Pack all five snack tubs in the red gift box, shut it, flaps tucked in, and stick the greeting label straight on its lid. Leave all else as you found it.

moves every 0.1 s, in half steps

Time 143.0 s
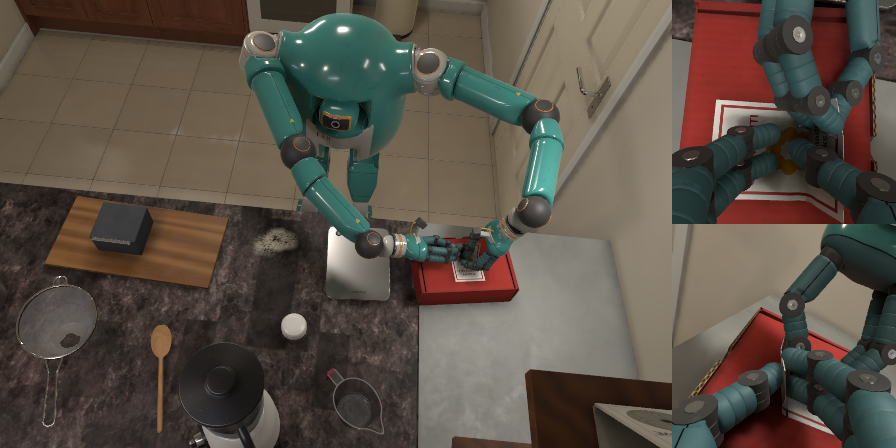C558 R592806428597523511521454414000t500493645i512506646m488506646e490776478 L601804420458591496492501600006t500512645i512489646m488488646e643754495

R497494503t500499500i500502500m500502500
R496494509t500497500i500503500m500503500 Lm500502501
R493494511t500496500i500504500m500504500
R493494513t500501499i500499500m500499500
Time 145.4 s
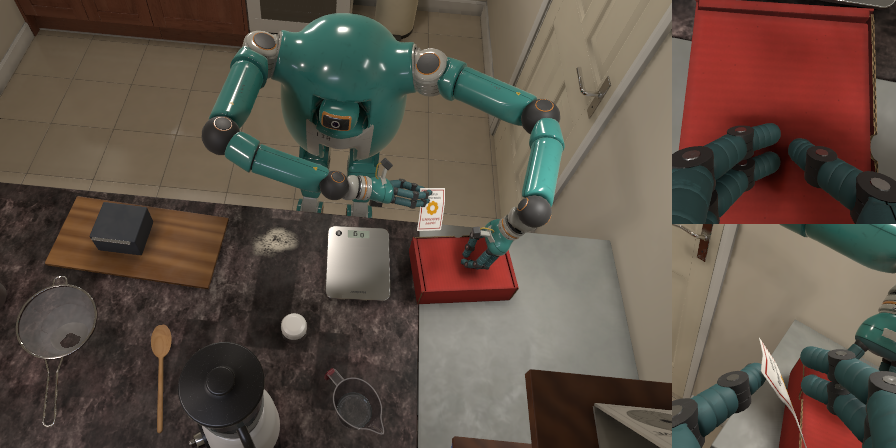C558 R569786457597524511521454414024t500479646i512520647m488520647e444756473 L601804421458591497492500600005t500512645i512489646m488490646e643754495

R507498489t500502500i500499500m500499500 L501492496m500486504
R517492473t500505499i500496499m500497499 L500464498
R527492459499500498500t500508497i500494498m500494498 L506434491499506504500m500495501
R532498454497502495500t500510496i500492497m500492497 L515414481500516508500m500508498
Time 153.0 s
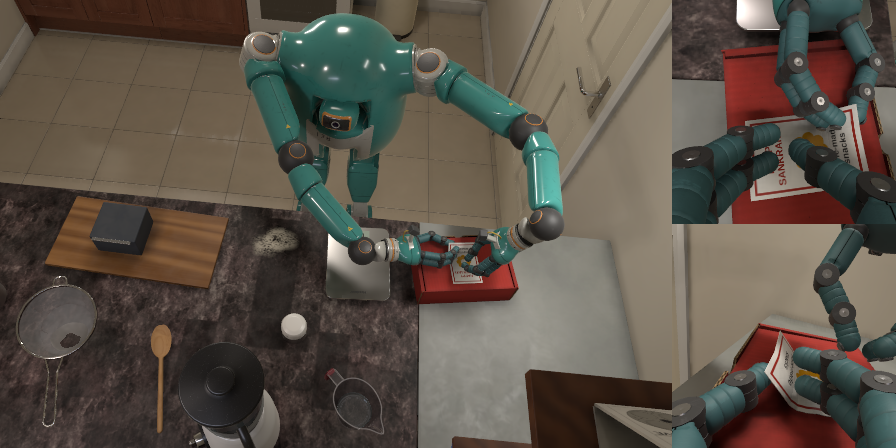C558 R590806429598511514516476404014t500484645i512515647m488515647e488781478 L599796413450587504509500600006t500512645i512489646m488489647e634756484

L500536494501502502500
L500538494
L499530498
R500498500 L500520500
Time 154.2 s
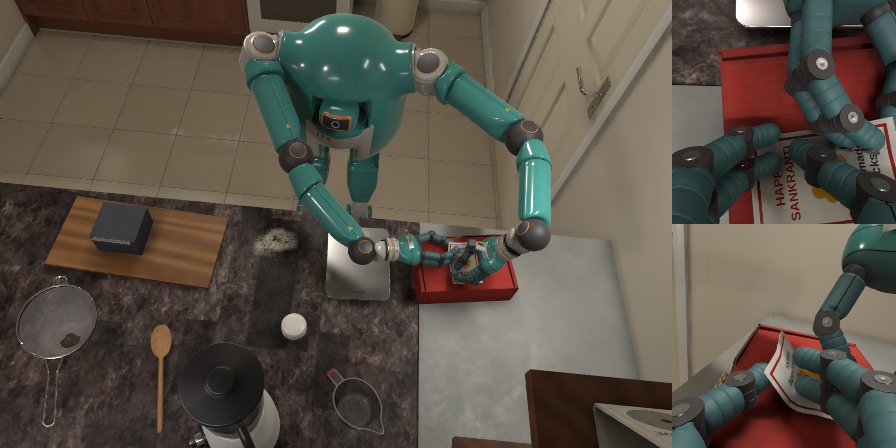C558 R590806429598511514516476404014t500484645i512515647m488515647e488781479 L594804411450587504509501600005t500512645i512489646m488491645e632759482

L500510500m500498501
L520496503
L542486506
Rt500500501 L554498507m500498502
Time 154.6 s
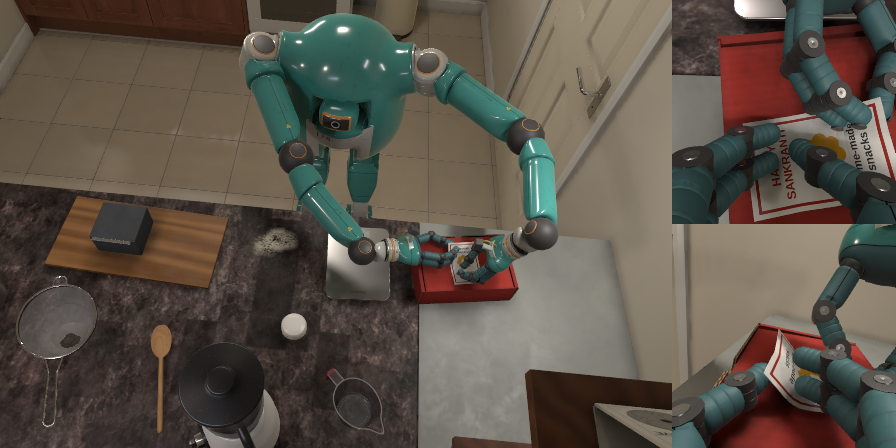C558 R590806429598511514516476404014t500484645i512515647m488515647e488782479 L599802412450587505509500600006t500512645i512489646m488489647e633759483

L550516506m500499500
L532518504m500501500
L513510505
L504498517m500499501
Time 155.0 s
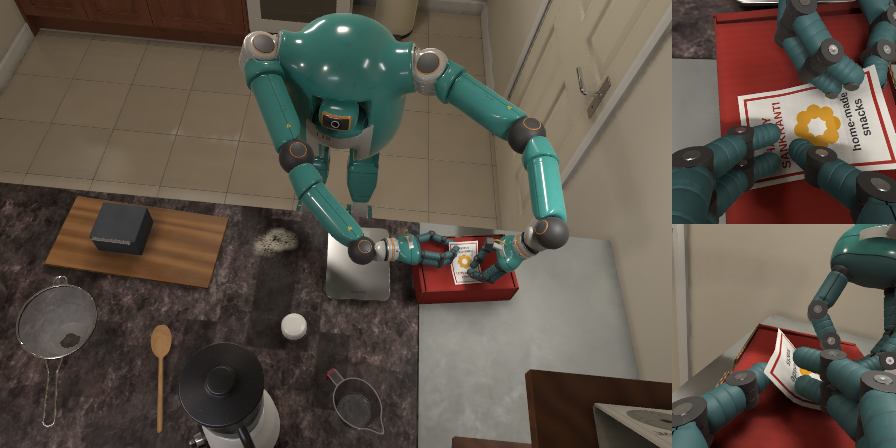C558 R590806429598511514516476404014t500484646i512515647m488515647e489781479 L604804413450586504510501600006t500512645i512489646m488490646e634759485

L502488533m500499501
Rt500500499 L498498543
L496516540
L498518524
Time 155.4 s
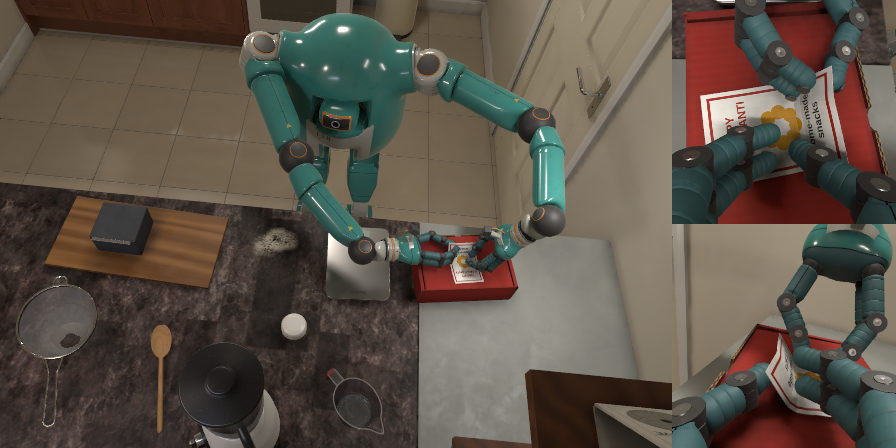C558 R590806429598511513516476404013t500485645i512515647m488515647e488781479 L604804421450587504509501600006t500512645i512489646m488488647e641758492

L498510508
L491498502
L484488500
Rt500498501 L480498497m500501500
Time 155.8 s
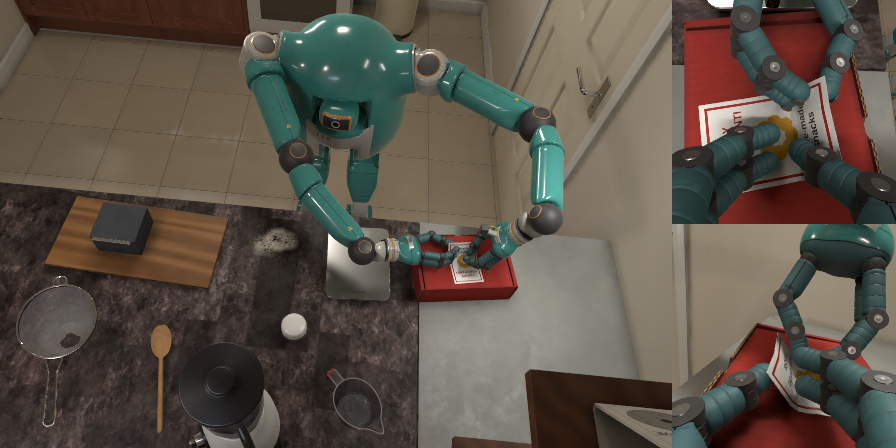C558 R590806429598511514516476404013t500484645i512515647m488515647e488781479 L602802421450587504509500600006t500512645i512489646m488489647e641758492

L481516495
L488518497
L496512499m500498501
hold
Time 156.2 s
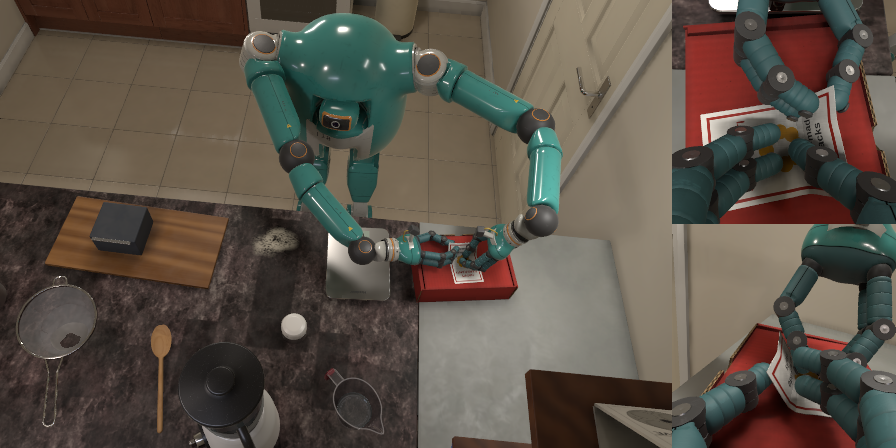C558 R590806429598511514516476404014t500484646i512515647m488515647e489781479 L600804420450587504509501600004t500512645i512489646m488492645e641758492

Lm500496502
Lm500495503
hold
Rt500501500 Lm500494504
R498500501 Lm500493504
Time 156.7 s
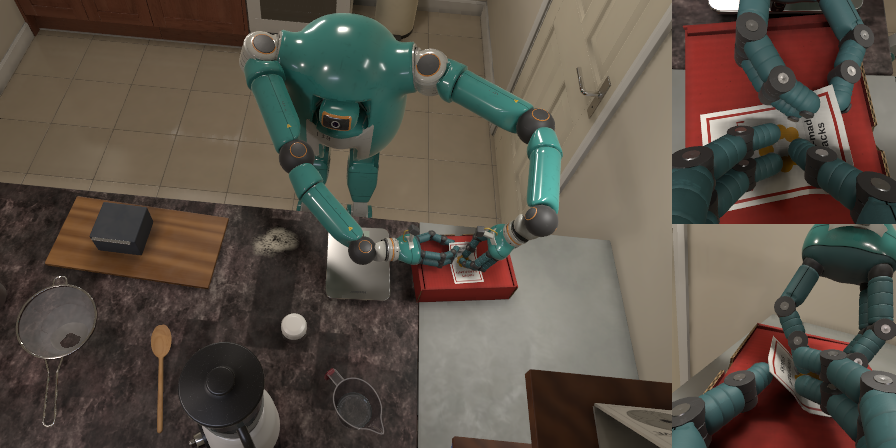C558 R590806429598511514516476404014t500483646i512515647m488515647e488781479 L600804421450587504509501600004t500512645i512489646m488492645e641759492

R495500505
R492500506 Lm500492504
R490500506
R492500508 Lm500491505
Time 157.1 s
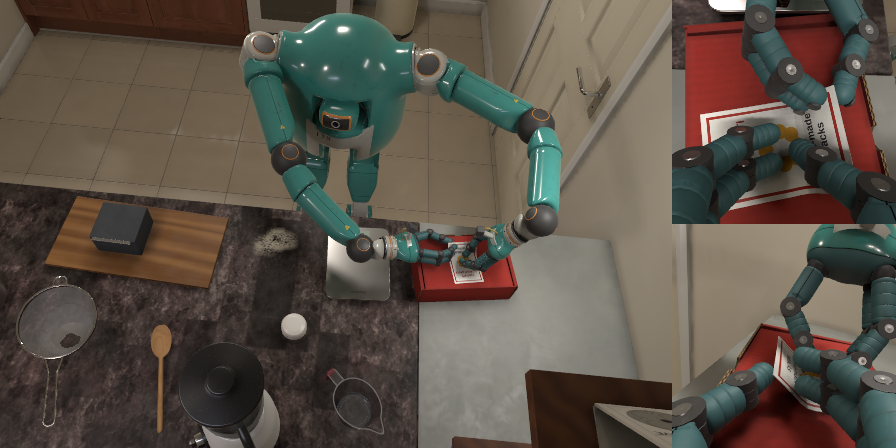C558 R588806431598511513516476404013t500484646i512515647m488515647e483781477 L600804421450587504509501600004t500512645i512489646m488492645e641758492

R491500510 Lm500490505
R492498508
R489498510 Lm500489505
R486500513
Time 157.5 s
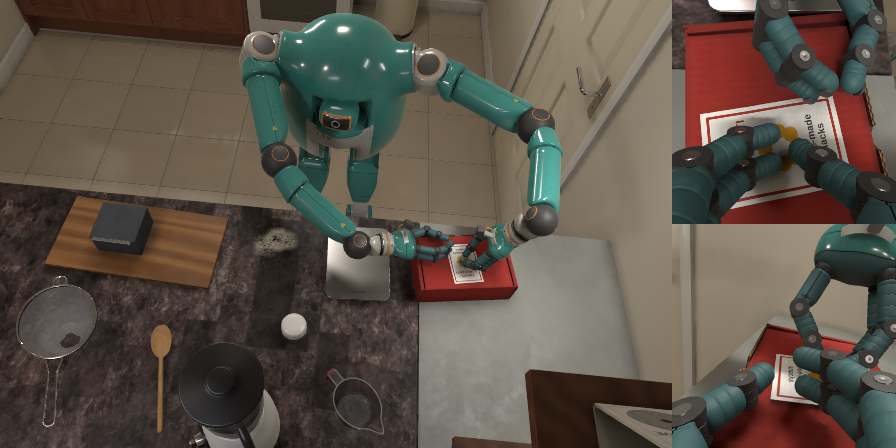C558 R586806433598511514516476404013t500484646i512515647m488515647e476781475 L600804421450587504509501600005t500512645i512489646m488491646e641758492

R484500515 Lm500488505
R486500515
R488500514 Lm500487505
R492500506
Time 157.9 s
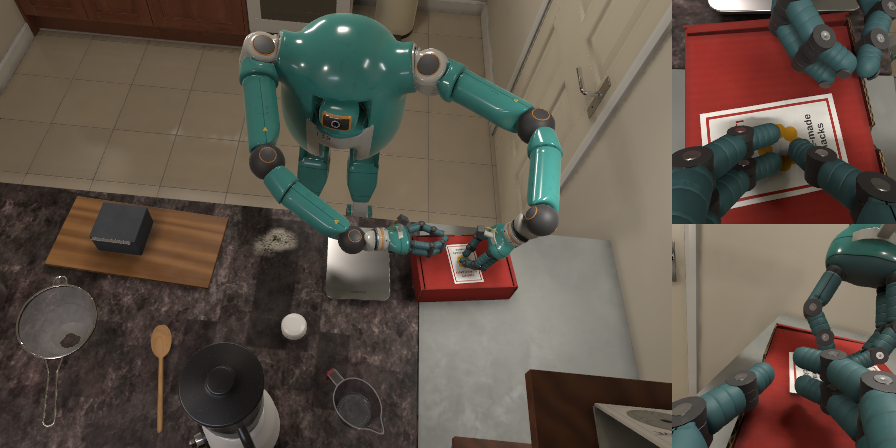C558 R583806437598511513516476404013t500484646i512515647m488515647e469781474 L600804421450587504509501600005t500512645i512489646m488491646e641758492

Lm500486505
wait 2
Lm500485505
hold
R501500496 Lm500484505
